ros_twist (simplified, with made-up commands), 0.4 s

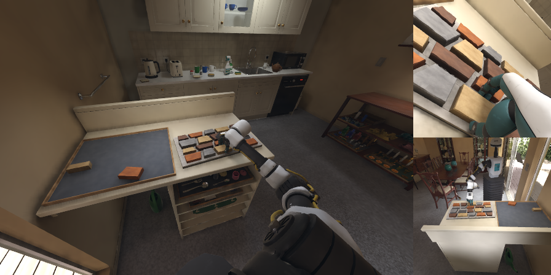R 490 -521 919, 0 -1 -100, 96 -28 0, 44, tips 15 18 124, 23 77 125, 6 77 126, -10 43 56, -22 42 51. Base. Head -38 36. Camera 77 -60 1463, 62 -49 -61, -61 -79 2

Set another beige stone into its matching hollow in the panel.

twist: {linear: {x: 0.000, y: -0.002, z: -0.003}, angular: {x: 0.00, y: 0.00, z: 0.00}}
gripper: {position: 0.051}
thumb: {thumb_x: -0.006, thumb_y: -0.097, thumb_z: 0.026}
index: {index_x: 0.005, index_y: 0.056, index_z: 0.010}
middle: {middle_x: 0.001, middle_y: 0.052, middle_z: 0.013}
ring: {ring_x: 0.000, ring_y: 0.000, ring_z: 0.000}
little: {little_x: 0.000, little_y: 0.000, little_z: 0.000}
cmd_vel: {linear: {x: 0.000, y: 0.000}, angular: {z: 0.000}}
head: {pan: 0.00, tilt: 0.00}
